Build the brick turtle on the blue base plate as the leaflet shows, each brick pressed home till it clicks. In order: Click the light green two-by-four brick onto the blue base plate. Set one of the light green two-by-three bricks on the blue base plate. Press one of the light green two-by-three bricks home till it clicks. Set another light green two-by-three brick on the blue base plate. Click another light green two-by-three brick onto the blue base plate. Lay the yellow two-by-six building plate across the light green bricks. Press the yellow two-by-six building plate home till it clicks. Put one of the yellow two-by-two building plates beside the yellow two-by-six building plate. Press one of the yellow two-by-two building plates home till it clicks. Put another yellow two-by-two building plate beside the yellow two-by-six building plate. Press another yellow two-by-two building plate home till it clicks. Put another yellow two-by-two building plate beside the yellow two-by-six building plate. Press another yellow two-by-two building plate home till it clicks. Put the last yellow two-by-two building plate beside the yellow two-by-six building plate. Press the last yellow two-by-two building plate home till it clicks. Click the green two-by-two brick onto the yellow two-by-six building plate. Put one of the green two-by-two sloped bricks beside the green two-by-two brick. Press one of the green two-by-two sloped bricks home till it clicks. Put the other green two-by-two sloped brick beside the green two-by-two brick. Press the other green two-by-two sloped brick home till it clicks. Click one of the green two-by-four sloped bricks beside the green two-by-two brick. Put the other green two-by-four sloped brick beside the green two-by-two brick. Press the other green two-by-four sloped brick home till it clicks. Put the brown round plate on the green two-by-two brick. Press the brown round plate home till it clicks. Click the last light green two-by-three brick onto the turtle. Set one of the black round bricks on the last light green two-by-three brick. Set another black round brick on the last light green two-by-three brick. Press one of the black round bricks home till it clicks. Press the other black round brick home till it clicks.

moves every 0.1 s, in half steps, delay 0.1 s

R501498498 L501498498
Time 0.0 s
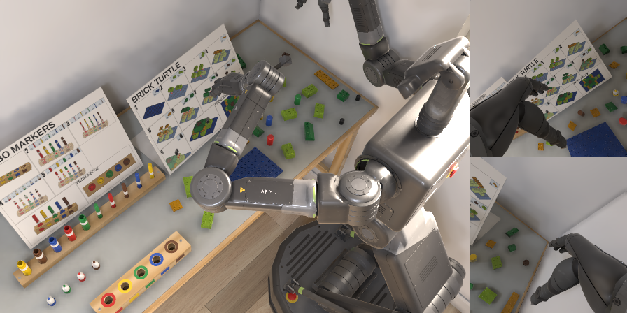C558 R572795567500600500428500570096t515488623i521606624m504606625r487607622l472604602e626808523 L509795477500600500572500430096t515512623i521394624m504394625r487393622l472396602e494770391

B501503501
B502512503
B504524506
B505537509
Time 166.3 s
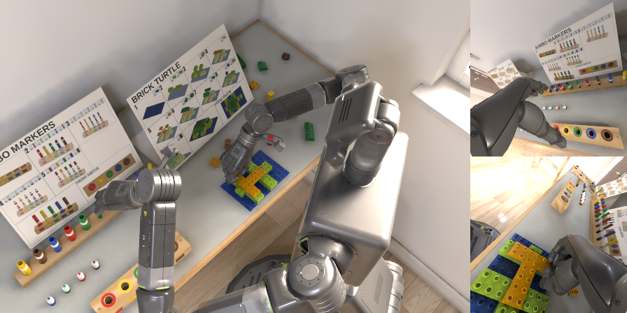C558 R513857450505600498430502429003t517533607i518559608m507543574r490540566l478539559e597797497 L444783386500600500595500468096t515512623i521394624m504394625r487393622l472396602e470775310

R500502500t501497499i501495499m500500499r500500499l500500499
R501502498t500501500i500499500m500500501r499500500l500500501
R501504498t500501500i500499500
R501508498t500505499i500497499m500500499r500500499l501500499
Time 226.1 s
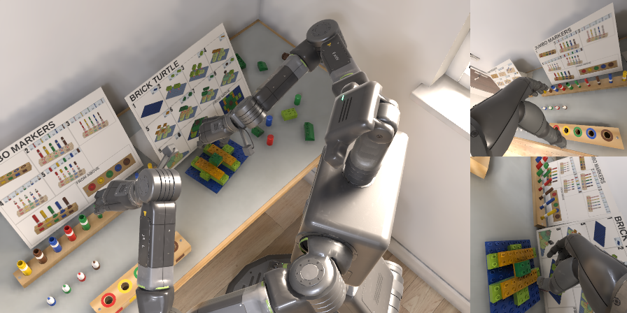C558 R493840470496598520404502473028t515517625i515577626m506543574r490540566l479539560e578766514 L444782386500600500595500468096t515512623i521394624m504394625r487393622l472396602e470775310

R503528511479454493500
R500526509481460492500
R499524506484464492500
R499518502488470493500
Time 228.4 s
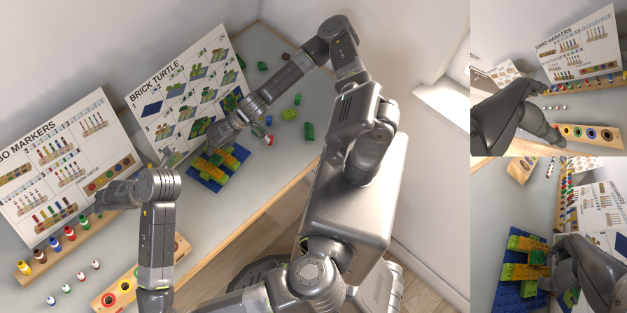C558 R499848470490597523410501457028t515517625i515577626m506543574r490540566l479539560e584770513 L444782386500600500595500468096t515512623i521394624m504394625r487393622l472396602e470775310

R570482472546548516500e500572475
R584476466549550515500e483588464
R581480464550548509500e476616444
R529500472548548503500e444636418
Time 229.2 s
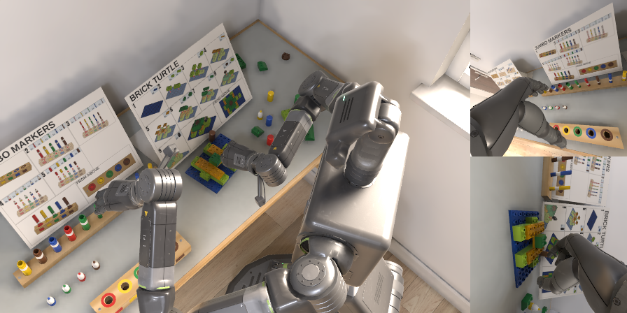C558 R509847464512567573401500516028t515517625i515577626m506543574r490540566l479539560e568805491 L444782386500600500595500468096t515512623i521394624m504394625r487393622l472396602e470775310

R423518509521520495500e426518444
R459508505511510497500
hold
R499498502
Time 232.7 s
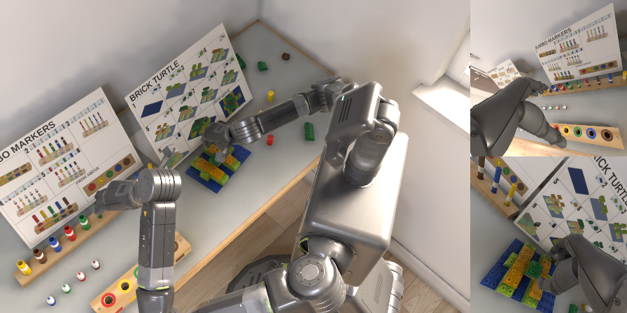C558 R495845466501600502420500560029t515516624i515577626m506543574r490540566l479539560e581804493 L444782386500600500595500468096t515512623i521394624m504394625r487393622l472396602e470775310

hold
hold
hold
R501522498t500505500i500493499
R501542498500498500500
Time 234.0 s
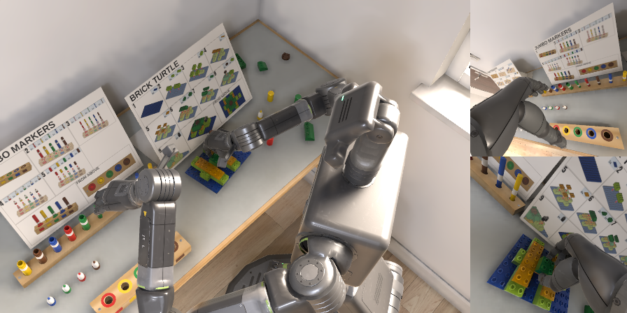C558 R495854466500600500419500559016t515524625i515568626m506543574r490540566l479539560e584806492 L444782386500600500595500468096t515512623i521394624m504394625r487393622l472396602e470775310

Rt501517496i502483495
Rt501516496m500500497r500500497
Rt501517495i502483495m500500497r500500497l501500497
Rm500500497
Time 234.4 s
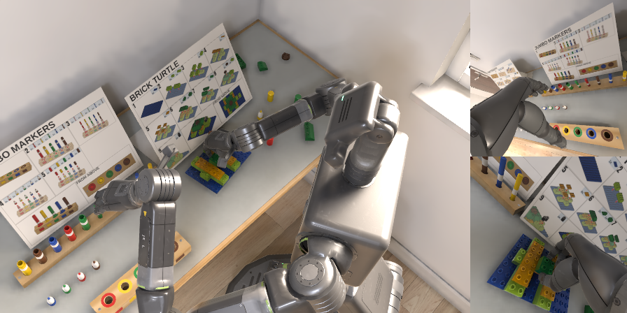C558 R495854466500600500419500559015t515525624i515566625m506544571r491540562l479539557e584806492 L444782386500600500595500468096t515512623i521394624m504394625r487393622l472396602e470775310

Rm500500497r500500497
Rm500500497r499500497l500500498
hold
Rm500500497r500501498l500501498
hold
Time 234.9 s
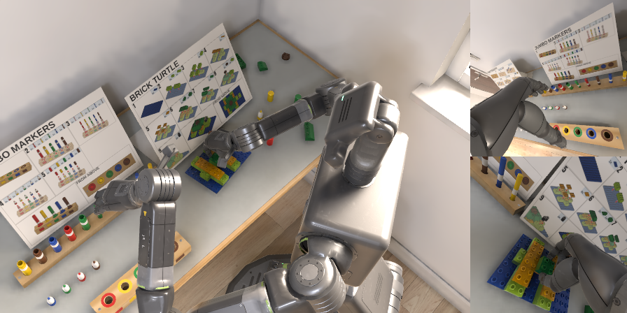C558 R495854466500600500419500559014t515525624i515566625m506544565r490540558l479540553e584806491 L444782386500600500595500468096t515512623i521394624m504394625r487393622l472396602e470775310

hold
Rm500501498r499501499l500501499
R501496498
hold
Rt501517496r500501499l500501499
R500496500
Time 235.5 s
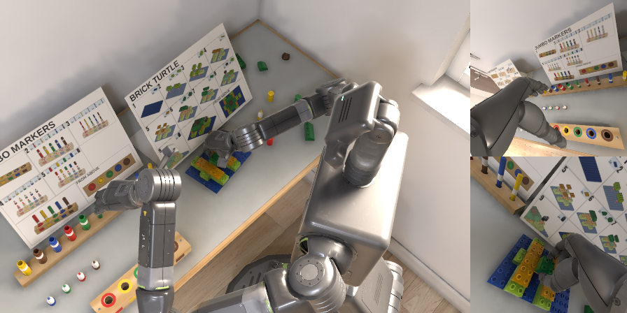C558 R495854466500600500419500559015t515525624i515566625m506545563r490542556l478542551e584806491 L444782386500600500595500468096t515512623i521394624m504394625r487393622l472396602e470775310

hold
R501496498
R507496495500502500500
R517496489500504500500
R527498483500506500500
R534498479500506500500
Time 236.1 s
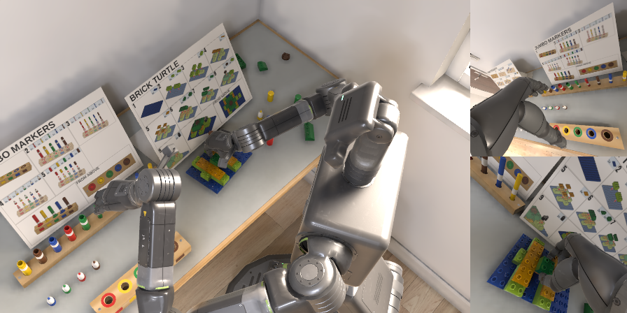C558 R497854465500600500420500561015t515525624i515566625m506545563r490542556l478542551e585807491 L444782386500600500595500468096t515512623i521394624m504394625r487393622l472396602e470775310

R539498478500508500500
R542496477500508500500
R544498473500508500500
R543498475500508500500e520502493
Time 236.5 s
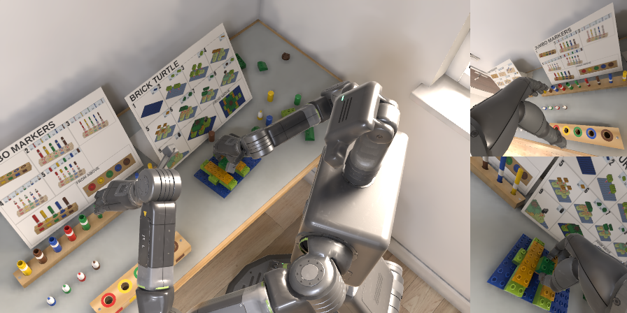C558 R505854460500600500424500565015t515525624i515566625m506545563r490542556l478542551e590808489 L444782386500600500595500468096t515512623i521394624m504394625r487393622l472396602e470775310

R541498474500508500500e517502493
R543498475500508500500
R540498476500508500500
R540498476501508498500
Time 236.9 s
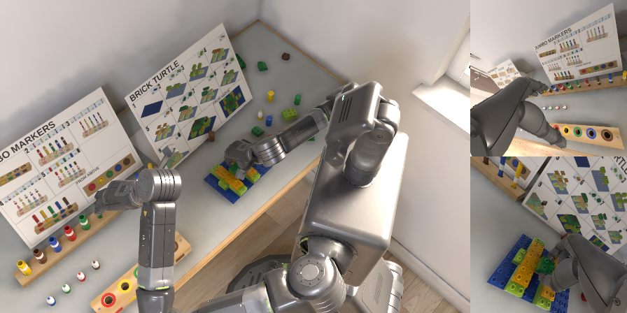C558 R513854455500600500427500569015t515525624i515566625m506545563r490542556l478542551e595809487 L444782386500600500595500468096t515512623i521394624m504394625r487393622l472396602e470775310

R531496480
R524498485500504500500
R514498491
hold
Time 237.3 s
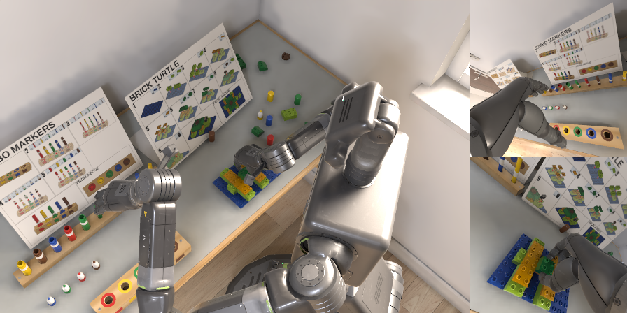C558 R519854452500600500430500571015t515525624i515566625m506545563r490542556l478542551e597810486 L444782386500600500595500468096t515512623i521394624m504394625r487393622l472396602e470775310

hold
hold
Rt501509498i502490498r500501500
Rt500501500i500499500r500500499
Rt500499500i500501500r500499500
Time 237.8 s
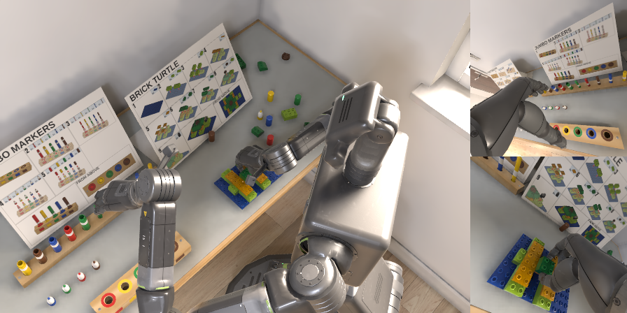C558 R519854452500600500430500572015t515525624i515567625m506545563r490542556l478542551e597810485 L444782386500600500595500468096t515512623i521394624m504394625r487393622l472396602e470775310

Rt500498500i500501500r500499500
Rt500498500i500502500
Rt500498500i500502500r500501500
Rt500496500i500505500m500499504r500500503l500499501
Ri500505500m500500506r500499503l500498505
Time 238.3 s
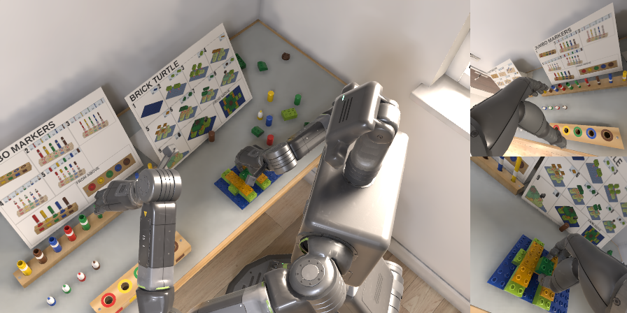C558 R519853452500600500430500572020t515522624i515570626m506545563r490542556l478542551e597810485 L444782386500600500595500468096t515512623i521394624m504394625r487393622l472396602e470775310

Rm500500506r500499507l500499504
Rm500500506r500499505l500499503
Rm500499505l500500502
Rm500499504r500500502
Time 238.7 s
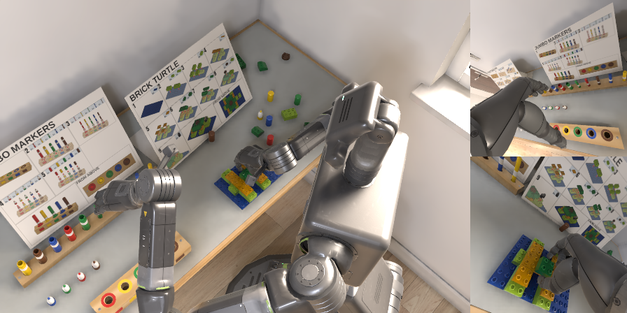C558 R519853452500600500430500572025t515519624i515575626m506544571r490540563l478540555e597810485 L444782386500600500595500468096t515512623i521394624m504394625r487393622l472396602e470775310

Rr500500502l501500502
hold
Rr500500502l500500502
Rm500501501l500500502
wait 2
R500474500
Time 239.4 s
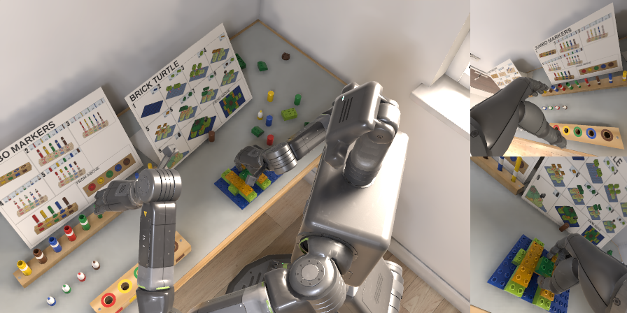C558 R519854452500600500430500572025t515519624i515575626m506544574r490540566l478540559e597810485 L444782386500600500595500468096t515512623i521394624m504394625r487393622l472396602e470775310

R498452504501494498500
R486444518504474497500l500499501
R474454536507452495500
R462466550510436494500e490410583
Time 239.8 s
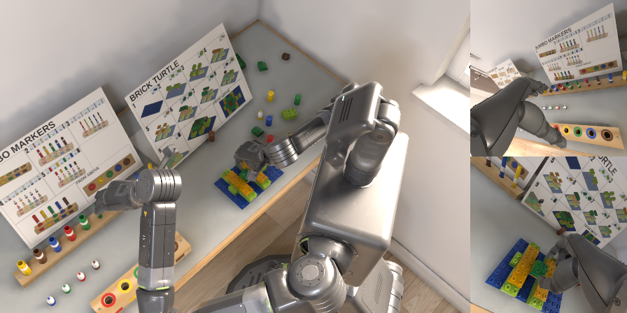C558 R518845454501600502423500563025t515519624i515575626m506544574r490540566l478539560e595804492 L444782386500600500595500468096t515512623i521394624m504394625r487393622l472396602e470775310

R457476559513430493500
R455486562512428495500
R454492564513428498500
R453498566512428499500
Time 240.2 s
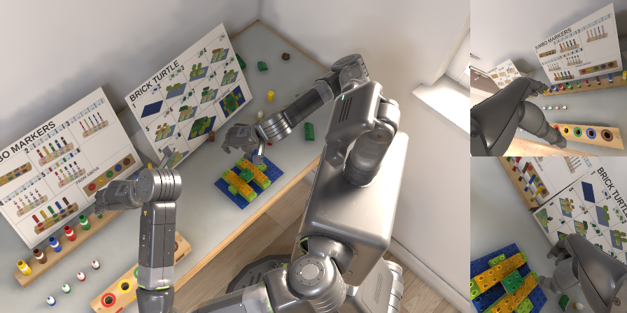C558 R509841466503599511402500520025t515519624i515575626m506544574r490540566l478539560e595785506 L444782386500600500595500468096t515512623i521394624m504394625r487393622l472396602e470775310

R457504563513428500500
R457510563512428502500
R458516561512430504500
R463520557511436506500
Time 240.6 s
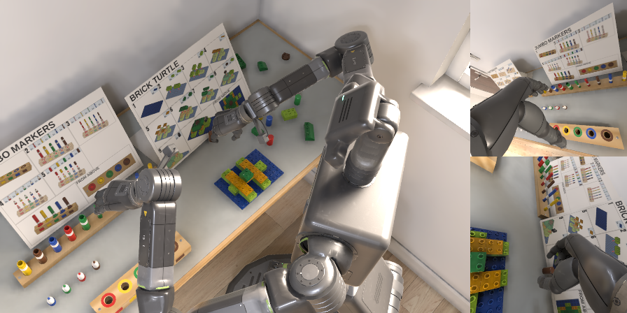C558 R500843479495598520404501471025t515519624i515575626m506544574r490540566l478539560e593774511 L444782386500600500595500468096t515512623i521394624m504394625r487393622l472396602e470775310

R468520551510442507500
R474522540508450506500
R479524530506458506500e476500503
R489518517504472505500
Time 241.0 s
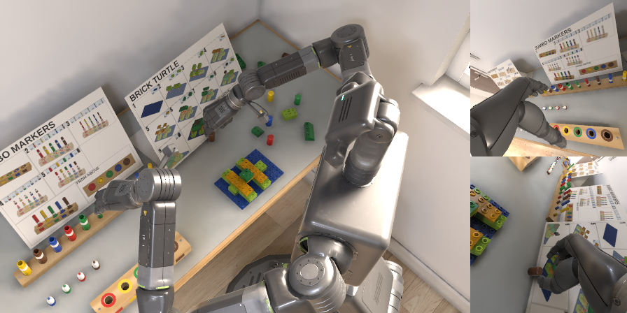C558 R493847489483596521422500437025t515519624i515575626m506544574r490540566l478539560e589773512 L444782386500600500595500468096t515512623i521394624m504394625r487393622l472396602e470775310

R496506507503486504500
hold
R502498496
hold
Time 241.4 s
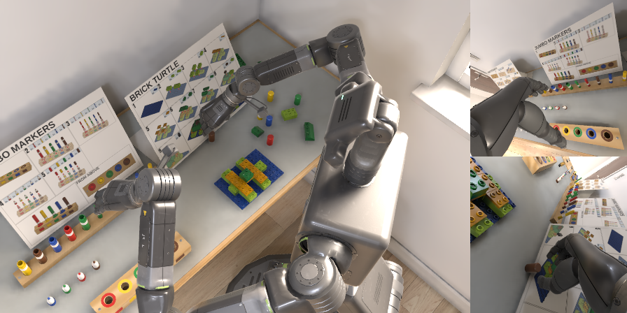C558 R492849491479596521428500430025t515519624i515575626m506544574r490540566l478539560e588773512 L444782386500600500595500468096t515512623i521394624m504394625r487393622l472396602e470775310

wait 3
R502498496
hold
hold
R501500498
R500510500
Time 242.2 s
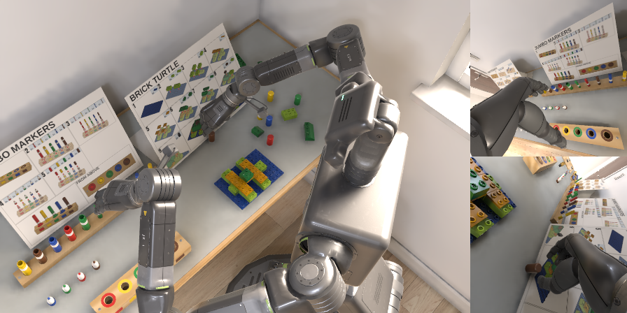C558 R492850491479596521428500430025t515519624i515575626m506544574r490540566l478539560e588773512 L444782386500600500595500468096t515512623i521394624m504394625r487393622l472396602e470775310

R500520500
R500530500
R501534498
R501530498
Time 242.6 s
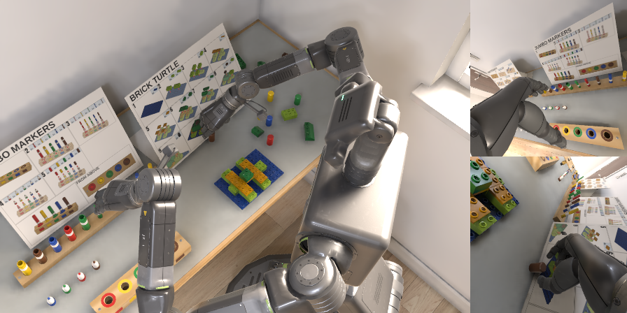C558 R492855492479596521428500430025t515519624i515575626m506544574r490540566l478539560e587776511 L444782386500600500595500468096t515512623i521394624m504394625r487393622l472396602e470775310

R502522496
hold
R501500498
hold
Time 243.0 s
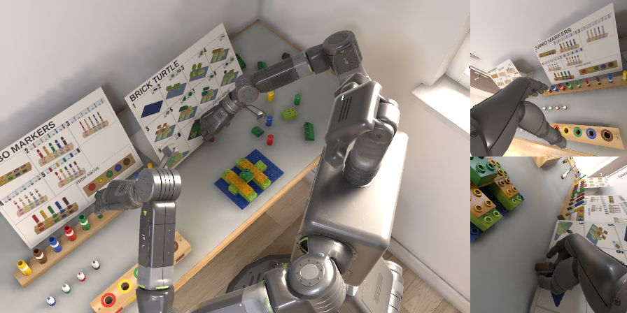C558 R492858491479596521428500430025t515519624i515575626m506544574r490540566l478539560e586778510 L444782386500600500595500468096t515512623i521394624m504394625r487393622l472396602e470775310

hold
hold
hold
R500496500
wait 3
Rt500505500i500494500
hold
Rt500505500i500494500
